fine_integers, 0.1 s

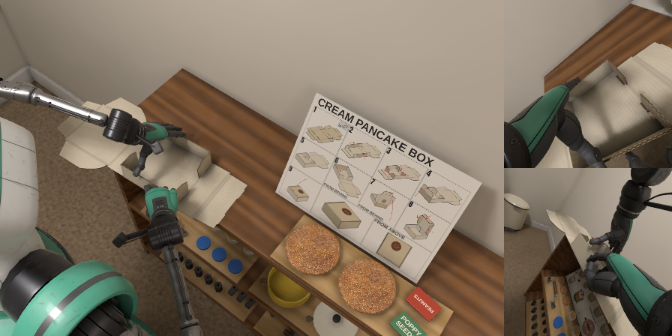R 396 26 784, 20 26 -94, 58 75 33, 0, tips 33 78 94, 29 108 122, 5 40 64, -10 37 59, -22 37 55. L 502 122 813, -13 -1 -99, -99 -7 13, 96, tips 15 36 106, 28 -143 98, 4 -153 102, -17 -145 97, -31 -125 84. Base. Camera 13 -578 1948, 45 35 -82, 61 -79 0
39649,2621,78392,9666,28310,4763,0,3260,7790,9404,2945,10818,12189,534,3974,6432,-979,3711,5883,-2197,3702,5488,50184,12164,81289,22220,-20801,-1352,9600,1465,3631,10595,2750,-14306,9784,401,-15340,10227,-1733,-14497,9748,-3061,-12477,8355,0,0,0

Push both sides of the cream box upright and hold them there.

39450,2578,78540,9710,28292,4781,0,3256,7778,9423,2893,11058,12099,537,3976,6424,-979,3812,5884,-2138,3703,5543,50161,12183,80294,22498,-21155,-777,9600,1464,3659,10644,2642,-14437,9550,403,-15337,10232,-1717,-14485,9792,-3030,-12483,8344,-7,2,2
